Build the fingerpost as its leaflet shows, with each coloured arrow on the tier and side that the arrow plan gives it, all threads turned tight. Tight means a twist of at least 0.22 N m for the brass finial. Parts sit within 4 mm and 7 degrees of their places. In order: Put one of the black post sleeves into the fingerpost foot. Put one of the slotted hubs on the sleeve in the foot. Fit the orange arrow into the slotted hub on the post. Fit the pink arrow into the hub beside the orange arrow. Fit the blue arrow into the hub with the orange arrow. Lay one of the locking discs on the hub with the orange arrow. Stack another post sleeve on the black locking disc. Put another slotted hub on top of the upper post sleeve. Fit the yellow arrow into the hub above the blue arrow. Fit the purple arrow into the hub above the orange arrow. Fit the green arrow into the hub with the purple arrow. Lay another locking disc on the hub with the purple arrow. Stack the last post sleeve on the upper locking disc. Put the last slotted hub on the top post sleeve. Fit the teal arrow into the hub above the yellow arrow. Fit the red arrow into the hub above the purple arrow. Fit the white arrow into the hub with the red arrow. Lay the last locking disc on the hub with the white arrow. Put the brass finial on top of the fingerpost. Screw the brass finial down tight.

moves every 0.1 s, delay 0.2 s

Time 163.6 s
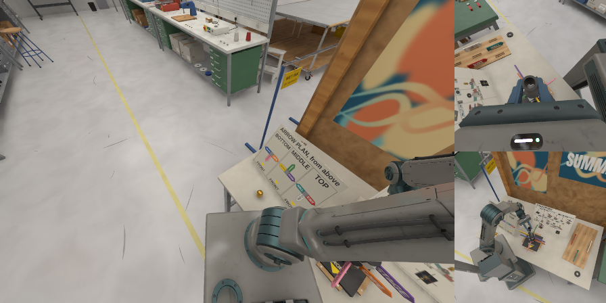C553 R627634256507569428401500490028e577530259

R500521500e519510497
R500525501e522513497
R500535500e531520497
R500542500e536526497
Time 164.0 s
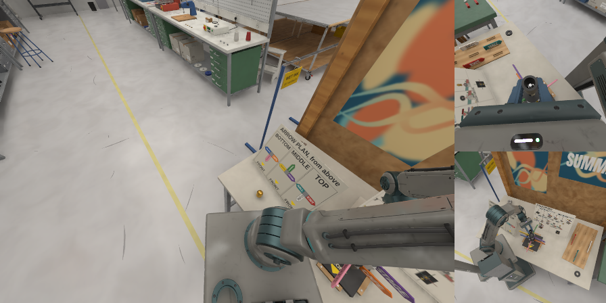C553 R627641253507569428401500490028e583533256

R500536500
R500525500
R499512500
hold
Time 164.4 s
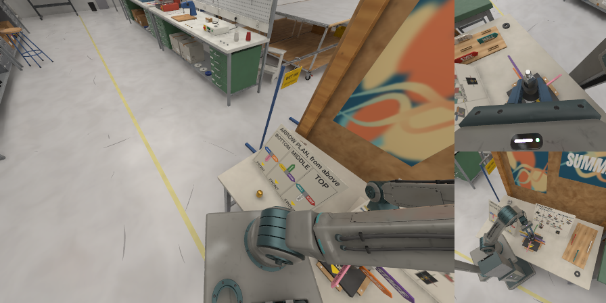C553 R627657253507569428401500490028e596543255

hold
R500503500501500501526
hold
hold
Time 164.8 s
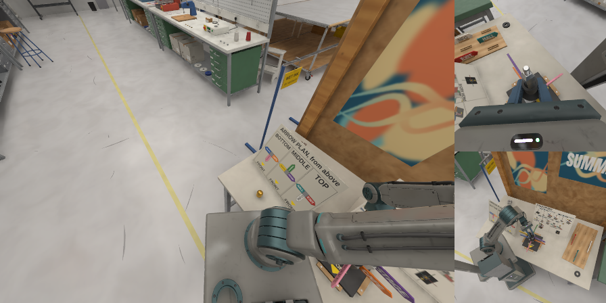C553 R627659253508569428401501490028e598544255

hold
hold
hold
R500499500
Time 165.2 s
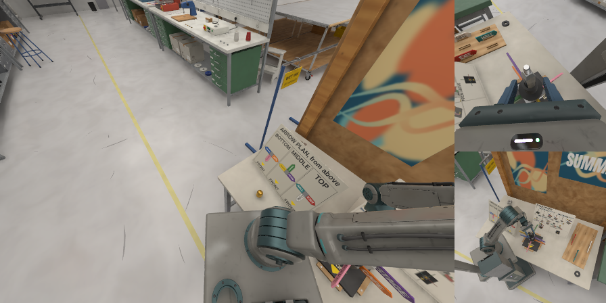C553 R627659253507570428401500490054e598545255

hold
hold
R498489516
R498477532e492491514
R503471545500502500500e494493518
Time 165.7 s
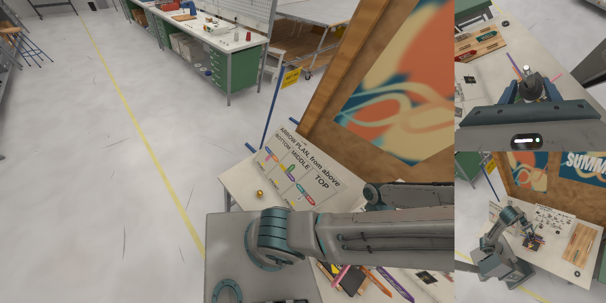C553 R627659253507570429401500490054e598545255

R512474548500505500500e502500519
R526481547502512500500e515513518
R534490546503520500504e528525517
R533500548504527500500e535535520
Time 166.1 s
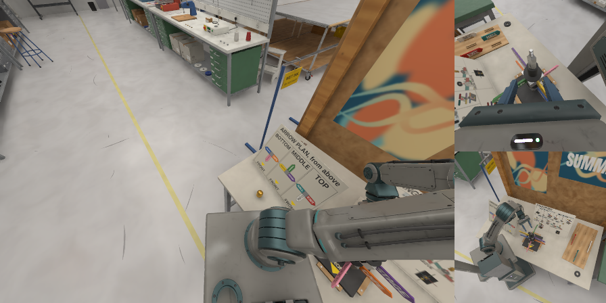C553 R629649270505570429400500493054e596542262

R525508554504530499500e534540525
R513513560504532499500e529540529
R504516562504532498504e524537530
R499518563504532497500e518534528
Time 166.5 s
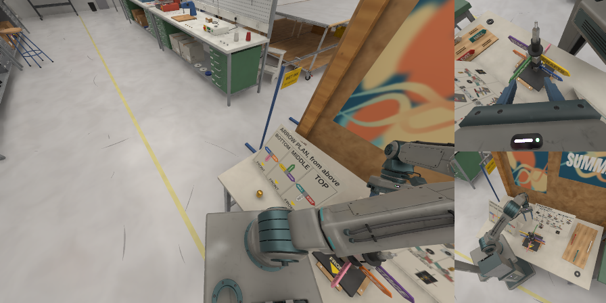C553 R641647291481574435404500528058e609555271

R497519564504532496500e514532527
R494520564504533496500e510529525
R492520564503533496504e507525523
R491521564503533495500e505522522
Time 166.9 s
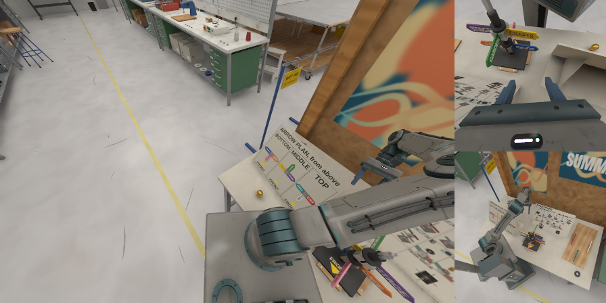C553 R642654317458578454426500568062e617570283

R491521565502533495500e502519521
R491521564502533495500e500516520
R491521563501533494505e499513520
R491522563501533494500
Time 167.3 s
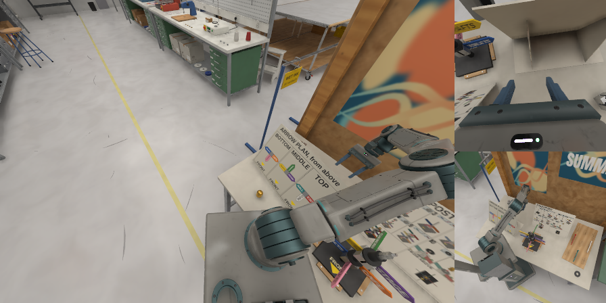C553 R639662344447583480465500594066e619580293

R491522563500533494500
R493521563499533494500
R493521563499533494504
R493522562499532494500e489511528
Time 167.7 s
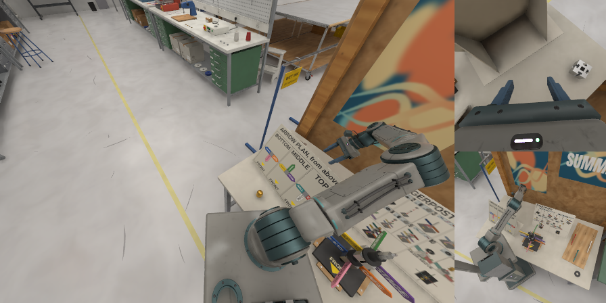C553 R635671371450587505511501599071e618585303

R493522561498530495500
R493524559498525496500
R493528555499518497500
R495533540500510497500
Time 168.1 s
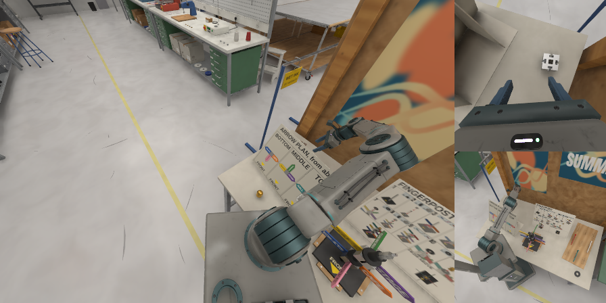C553 R633678394461590521549501587075e613590316

R498534522500505498500
R500523508
hold
hold
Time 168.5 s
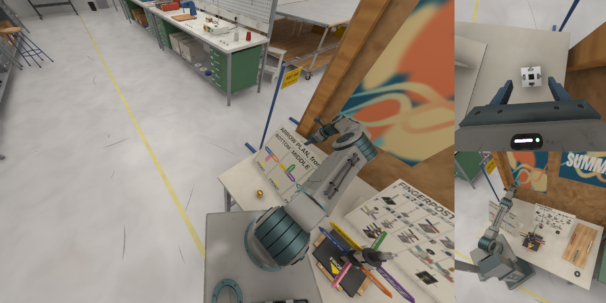C553 R630692414469591527567501574075e606604329

R500500500
hold
hold
hold
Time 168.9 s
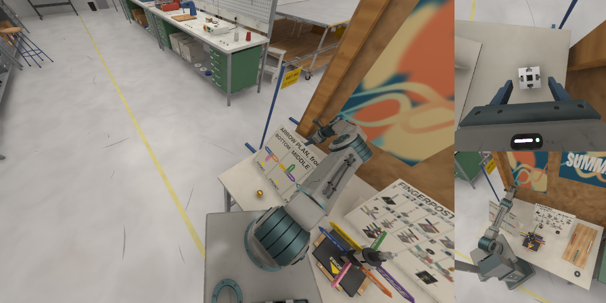C553 R631694415470591528568500574075e606606330

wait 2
R496513502
R493526504500499500500
R492531504
R495524503
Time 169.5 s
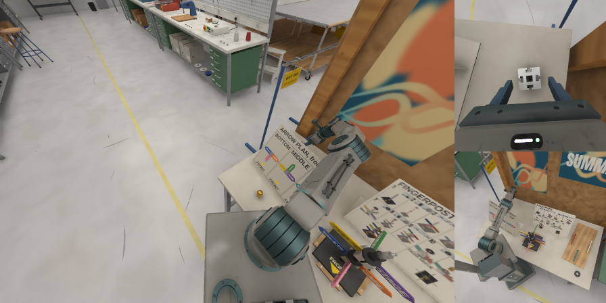C553 R630696415470591528568500573075e606607330

R497514501
hold
hold
R500499500500500500460
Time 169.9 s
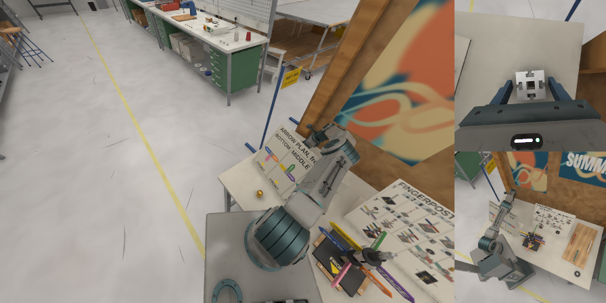C553 R628706416470591527567500574075e604615332

R500500500500500500460
R500500500500500500460
R500500500500500500490
R500500500500500500490
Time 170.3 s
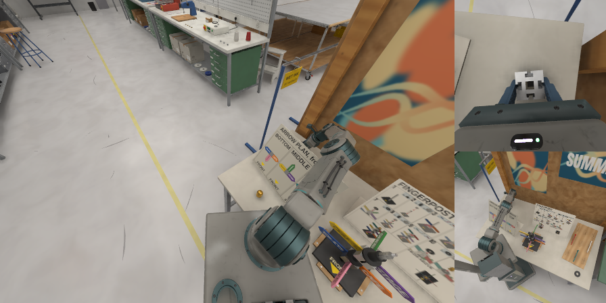C553 R628706416470591527567500574052e604615332

R500500500500500500490
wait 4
R500481500
R500461499
R498445492e508448483
R495442482500501500500
R494442475500502500500
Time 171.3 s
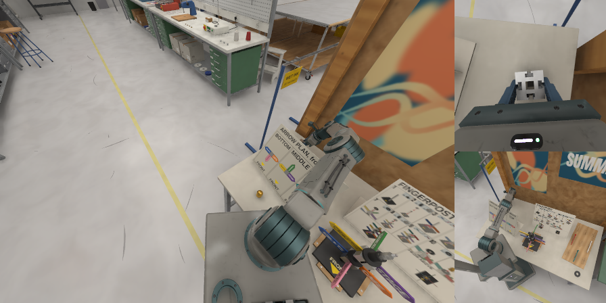C553 R627701416470591527567500574052e604608331

R492444470500503501500
R490446467500503501500
R490446466500503501500
R490447466500503500500e491449464
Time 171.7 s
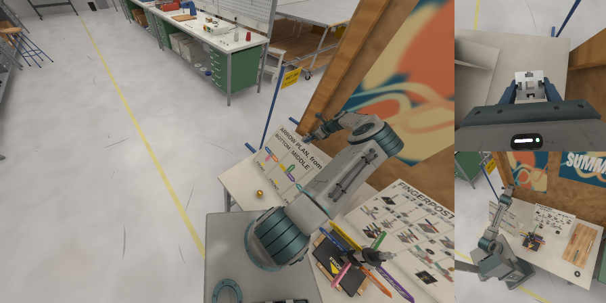C553 R625679409471592528569499573052e607583320

R490447466499502500500
R491447465499502501500
R491447466500503501500
R490448466500503501500
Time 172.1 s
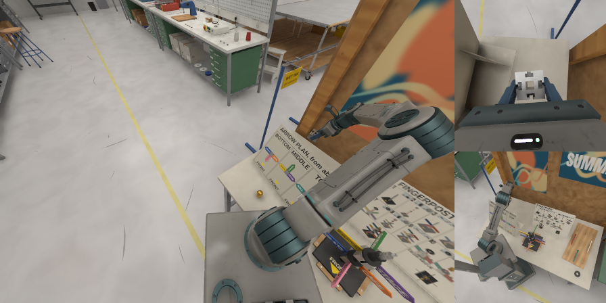C553 R621654393473591530572499569052e603560305

R490447466500503500500e474463465
R490447466500502500500
R491448466500502501500
R492455471
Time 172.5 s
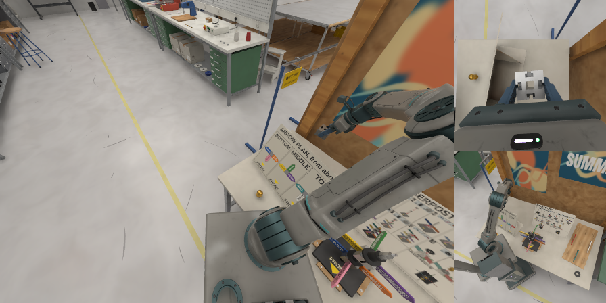C553 R617632379474591531575499566052e592543291

R493464477500501501500
R496479487
hold
hold
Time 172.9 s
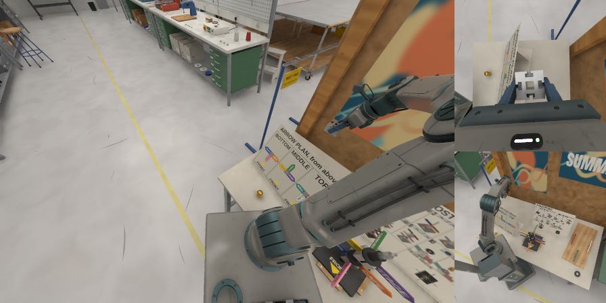C553 R613616367474591532577499564052e580532281

hold
B499500501
B493500508
B482500521
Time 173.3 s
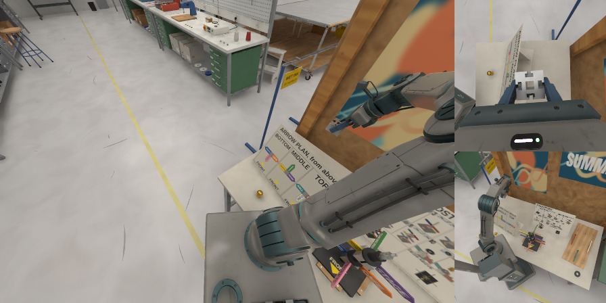C553 R612612365474591532577500564052e578531280

B468499538
R499498498 B456498553
B447497564
B441496570
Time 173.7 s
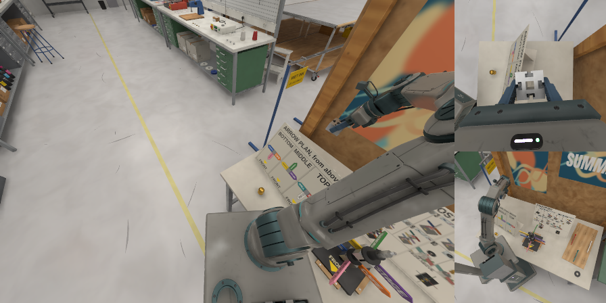C553 R613613365474591531577500564052e578531279

R500499499 B437496573
B437496573
R500499500 B441496569
B447497563
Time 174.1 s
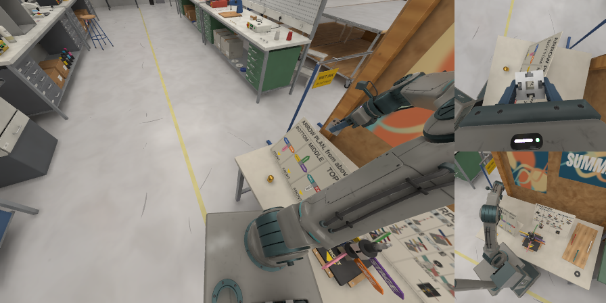C553 R612612365474591532577500564052e578531280

B456498551
R501500500 B467498537
R501500500 B479499523
R501500501
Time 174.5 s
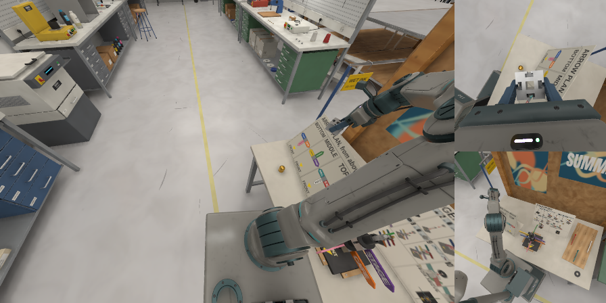C553 R612612366474591532577500564052e578531279

hold
hold
hold
hold
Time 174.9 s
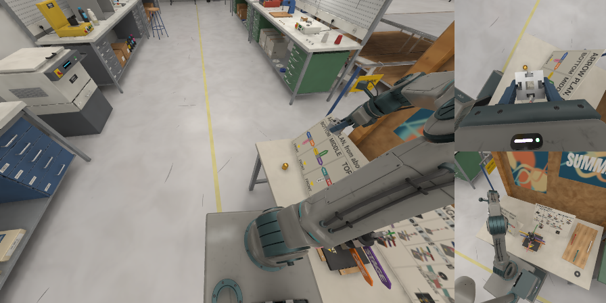C553 R613612365474591532577500564052e578531280

B499500498
B492500490
B481500475
R501498497 B469501458
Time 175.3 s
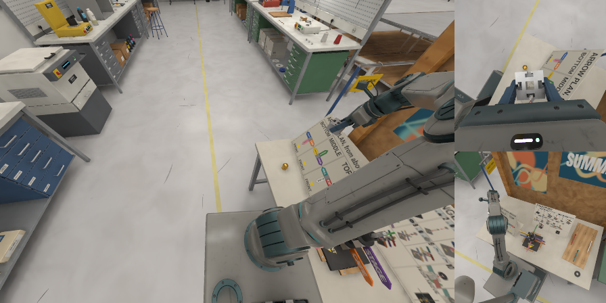C553 R613612365474591532577500564052e578531280

R502498496 B460502442
B452503431
B447504426
R500499498 B444504423
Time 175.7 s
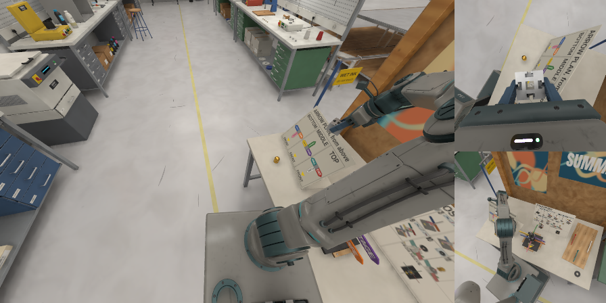C553 R613612365474591531577500564052e579531276

B445504425
B449504430
B455504438
B463503451
